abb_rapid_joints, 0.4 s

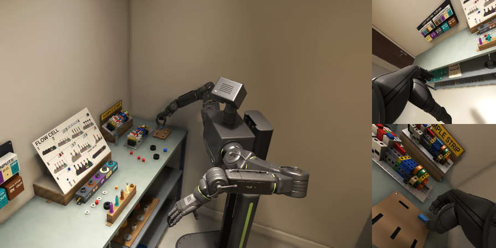R joints 73 110 -113 82 106 -16 -3, 260 -705 57, 0 0 -100, 84 -54 0, 22, tips 12 22 105, 20 56 105, 5 57 105, -8 34 56, -18 33 50. L joints 52 121 -41 118 109 -57 8, 362 465 351, 0 0 -100, -100 0 0, 81, tips 13 10 103, 18 -89 104, 3 -90 105, -11 -90 102, -24 -88 86. Torso joints 732. Base. Camera 589 1232 1193, -22 -84 -49, -97 21 8
T_ROB_R: MoveAbsJ [73.4,110.1,-112.9,82.1,105.7,-16.1,-3.5], vmax, fine, tool0;
T_ROB_R: g_MoveTo 21.8;
T_ROB_R: Set_thumb [12.3,22.1,104.6];
T_ROB_R: Set_index [19.5,56.5,105.2];
T_ROB_R: Set_middle [5.4,56.6,105.2];
T_ROB_R: Set_ring [-8.1,34.0,55.6];
T_ROB_R: Set_little [-17.6,33.3,49.8];
T_ROB_L: MoveAbsJ [51.6,120.8,-40.7,118.1,108.9,-57.2,7.5], vmax, fine, tool0;
T_ROB_L: g_MoveTo 80.6;
T_ROB_L: Set_thumb [12.6,10.3,103.3];
T_ROB_L: Set_index [17.8,-89.0,104.3];
T_ROB_L: Set_middle [3.3,-89.5,105.3];
T_ROB_L: Set_ring [-10.6,-90.1,102.1];
T_ROB_L: Set_little [-23.7,-87.9,85.8];
Set_torso [731.7];
Set_base [0.0,0.0,0.0];

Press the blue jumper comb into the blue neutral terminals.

T_ROB_R: MoveAbsJ [78.5,107.4,-121.3,78.9,111.4,-12.4,-8.8], vmax, fine, tool0;
T_ROB_R: g_MoveTo 12.9;
T_ROB_R: Set_thumb [12.3,28.1,104.6];
T_ROB_R: Set_index [19.5,51.5,105.3];
T_ROB_R: Set_middle [5.4,51.6,105.2];
T_ROB_R: Set_ring [-8.2,34.7,54.9];
T_ROB_R: Set_little [-17.4,33.3,49.8];
Set_base [0.0,-0.1,0.0];
